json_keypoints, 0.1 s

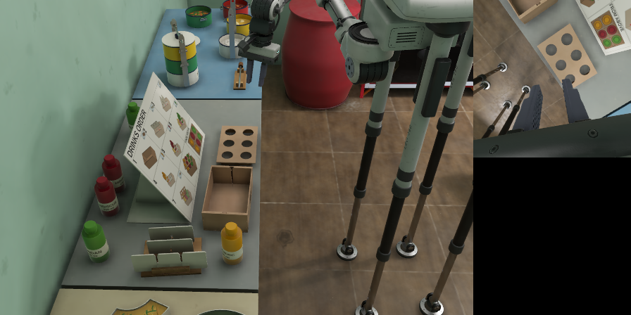R 569 -22 293, 13 8 -99, 88 -47 8, 28. Base. Camera 687 1226 1065, -3 -76 -65, -100 7 -3
{"arm": {"points": [552.8, -32.2, 411.2, 547.4, -11.1, 290.7, 589.7, -33.9, 294.5]}, "base": [0.0, 0.0, 0.000]}

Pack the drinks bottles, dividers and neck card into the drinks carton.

{"arm": {"points": [570.1, 12.9, 392.9, 573.2, 38.7, 273.3, 612.5, 11.2, 278.1]}, "base": [-0.2, -0.1, 0.000]}
